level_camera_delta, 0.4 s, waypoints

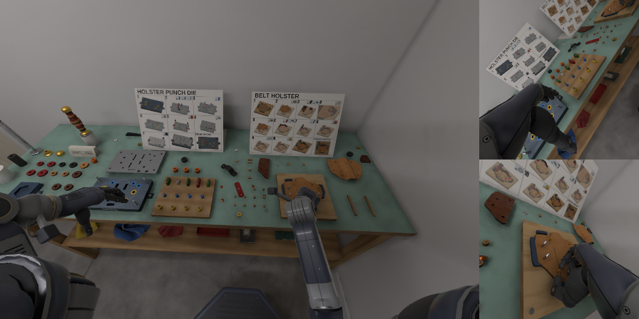R 234 648 343, 6 99 12, 59 -13 80, 7, tips 18 32 106, 18 64 108, 6 44 68, -10 40 60, -22 41 54. L -400 514 236, 0 100 0, -46 0 -89, 96, tips 15 12 123, 21 -106 124, 4 -106 125, -13 -107 122, -28 -104 102. Base. Head 3 48. Camera 667, 0 74 67, 100 0 0

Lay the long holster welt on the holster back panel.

R500490500500500500501t500499500i500500500m500500505r500500504l501499506 L500500500 B500500500 E501500
